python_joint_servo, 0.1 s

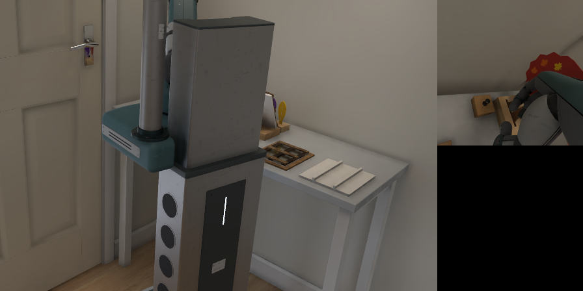R joints 35 56 70 17 4, 664 -401 104, 2 3 -100, 79 -62 0, 11, tips 17 28 106, 17 66 108, 6 43 74. Torso joints 606. Base. Camera -998 806 681, 68 -62 -39, -64 -76 9
arm.servo_j([0.610, 0.976, 1.222, 0.299, 0.066])
arm.gripper.move(0.011)
arm.move_thumb(0.017, 0.028, 0.106)
arm.move_index(0.017, 0.066, 0.108)
arm.move_middle(0.006, 0.043, 0.074)
torso.move(0.606)
base.move(0.000, 0.000, 0.000)

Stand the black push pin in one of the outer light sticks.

arm.servo_j([0.602, 1.116, 1.029, 0.348, 0.066])
arm.move_thumb(0.017, 0.029, 0.106)
arm.move_middle(0.006, 0.044, 0.073)
base.move(0.000, 0.000, -0.001)
